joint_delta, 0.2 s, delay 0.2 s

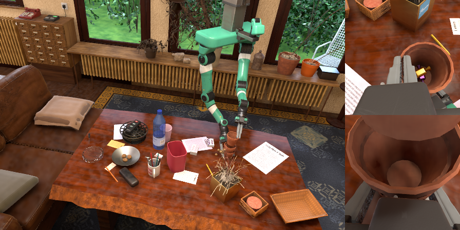R joints -9 5 53 -68 -28 88, 414 -237 25, 72 -32 -62, -41 -91 0, 70. L joints -41 29 66 6 -46 -4, 441 -208 211, 53 -56 -64, -70 -72 5, 3. Torso joints 291. Base. Camera 1341 -1426 1417, -66 47 -59, 55 83 5

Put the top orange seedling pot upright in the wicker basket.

R499501500502499498510 L523491509507506502501 B500500500
